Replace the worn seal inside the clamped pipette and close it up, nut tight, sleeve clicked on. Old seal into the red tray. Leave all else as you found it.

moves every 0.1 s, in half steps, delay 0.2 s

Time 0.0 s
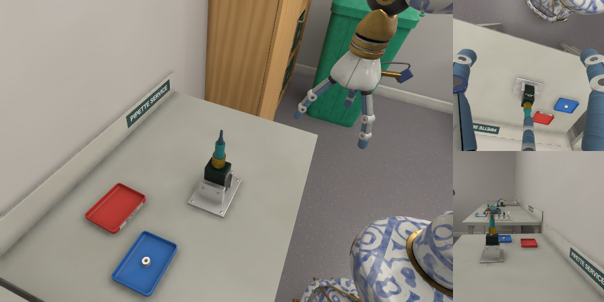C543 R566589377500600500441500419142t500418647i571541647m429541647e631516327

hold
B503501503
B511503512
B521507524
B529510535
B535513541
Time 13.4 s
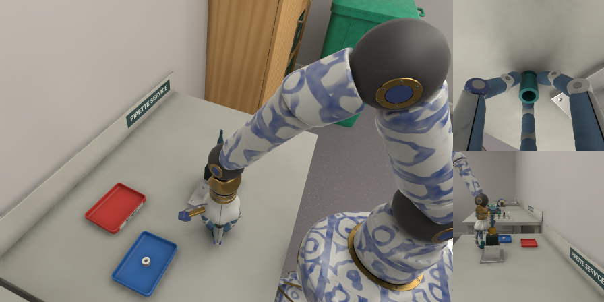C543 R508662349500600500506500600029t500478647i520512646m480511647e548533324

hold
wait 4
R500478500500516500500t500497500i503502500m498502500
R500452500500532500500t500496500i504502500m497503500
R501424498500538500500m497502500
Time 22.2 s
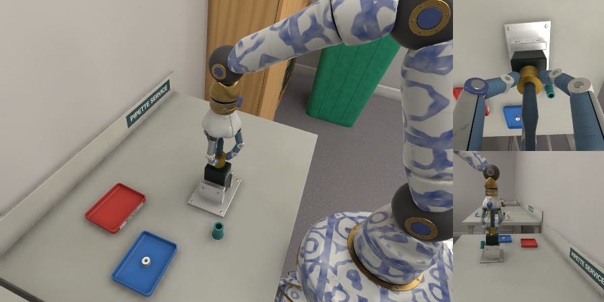C543 R505629384500600500565500424026t500479646i520511646m483510646e568525350

R505500502501446498500t500499500i501500500m500501500e542520584
R503500503498452499500t500499500i501500500m500502500e547530597
R502500501497456501500t500499499i502500500m500502499e543540596
R501498503499474502500t500499499i503501500m499502499e528530560
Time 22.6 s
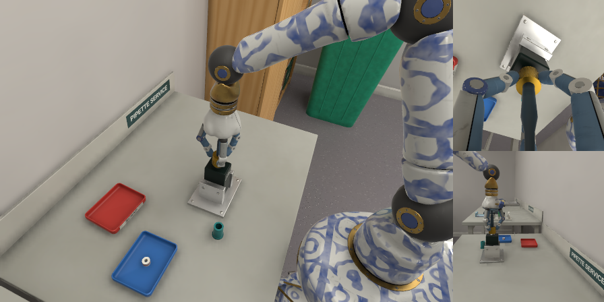C543 R506629384501600501594499466031t500476647i521512646m480511647e574527362

Rt500498499m499502499
R501500498500498500500i501501500
hold
R500500500m499500500
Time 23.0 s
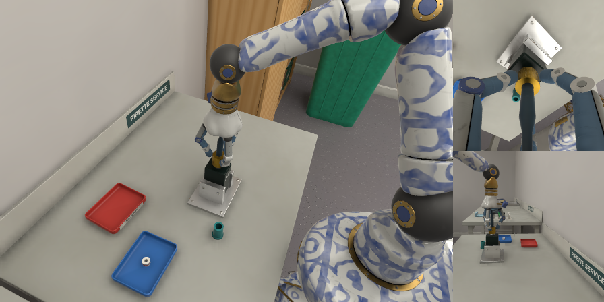C543 R506629384500600500598500482036t500474646i523513646m478513646e580533375

R500500500500508500500t500497501i502502500m496502501
R500500500500546500500e500502504
R500500500500586500500
R500500500500604500500t500498500i501501500m498500500
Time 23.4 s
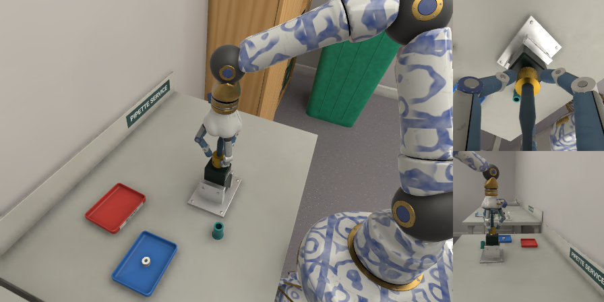C543 R506629384500600500598500480038t500473646i524513646m478514646e579533374

R499498497500608500500
R500498500500608500500m499500500
R499498502500608500500
R500500500502608501500
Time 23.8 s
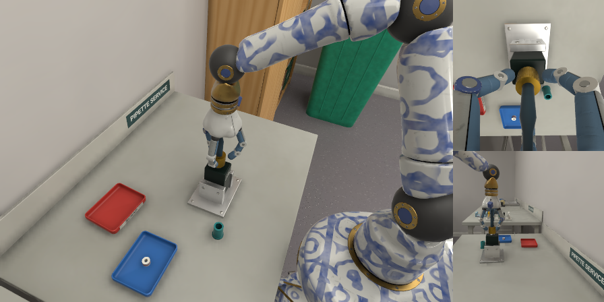C543 R506629384500600500552500415044t500470647i525515646m474515646e578530370

R500500500502608501500
R500498500499608502500
R500498500499608502500
R501500498500606500500
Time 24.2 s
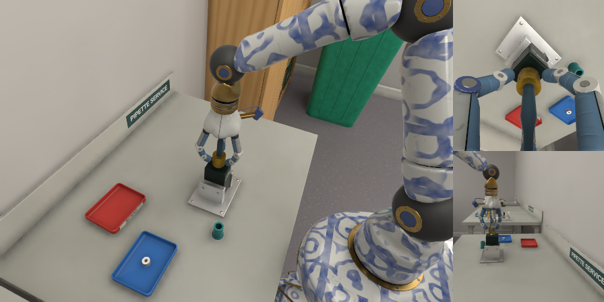C543 R506629384500600500483500402044t500470646i525515646m474515646e575528364

R500500500500606500500
R500500500500608500500
R500500500500608500500
R500498500500608500500
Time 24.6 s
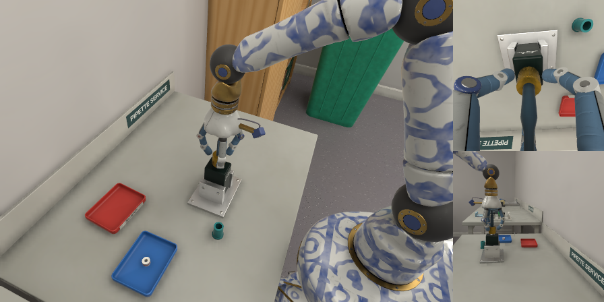C543 R506629384500600500411500454044t500470646i525515646m474515646e572526359

R500498500500608500500
R500500500500606500500
R500500500500606500500
R500500500499608502500
